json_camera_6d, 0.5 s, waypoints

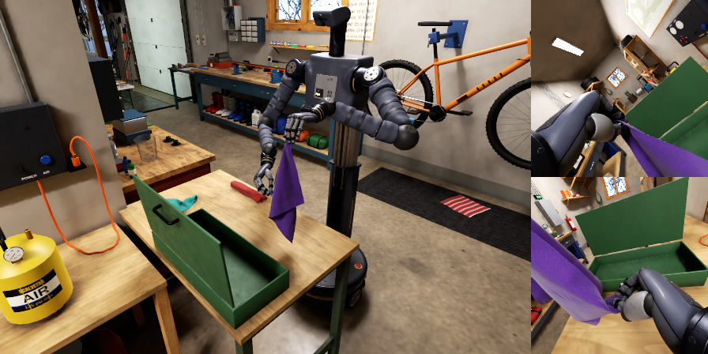R 21 61 1395, 44 84 -32, -84 27 -46, 0, tips 17 46 121, 19 60 126, 4 55 124, -13 51 122, -27 54 109. L 83 -134 1164, -41 91 -7, 66 34 67, 0, tips 15 -42 124, 22 -53 126, 3 -48 125, -13 -47 122, -28 -49 110. Base. Camera 926, -2 -89 -46
{"right": {"position": [0.021, 0.061, 1.395], "rotation": [0.303, -0.473, -0.827, -0.844, 0.269, -0.463], "gripper": 0.000, "thumb": [0.017, 0.046, 0.121], "index": [0.019, 0.060, 0.126], "middle": [0.004, 0.055, 0.124], "ring": [-0.013, 0.051, 0.122], "little": [-0.027, 0.054, 0.109]}, "left": {"position": [0.083, -0.134, 1.164], "rotation": [-0.636, -0.224, 0.739, 0.657, 0.345, 0.670], "gripper": 0.000, "thumb": [0.015, -0.042, 0.124], "index": [0.022, -0.053, 0.126], "middle": [0.003, -0.048, 0.125], "ring": [-0.013, -0.047, 0.122], "little": [-0.028, -0.049, 0.110]}, "base": [0.000, 0.000, 0.000]}

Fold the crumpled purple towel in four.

{"right": {"position": [0.038, 0.084, 1.378], "rotation": [0.253, -0.480, -0.840, -0.837, 0.327, -0.439], "gripper": 0.000, "thumb": [0.019, 0.066, 0.111], "index": [0.020, 0.041, 0.118], "middle": [0.005, 0.049, 0.122], "ring": [-0.013, 0.051, 0.122], "little": [-0.027, 0.054, 0.109]}, "left": {"position": [0.055, -0.165, 1.162], "rotation": [-0.625, -0.231, 0.746, 0.642, 0.392, 0.659], "gripper": 0.000, "thumb": [0.019, -0.073, 0.109], "index": [0.019, -0.030, 0.116], "middle": [0.005, -0.041, 0.121], "ring": [-0.013, -0.048, 0.122], "little": [-0.028, -0.049, 0.110]}, "base": [0.000, 0.000, 0.000]}
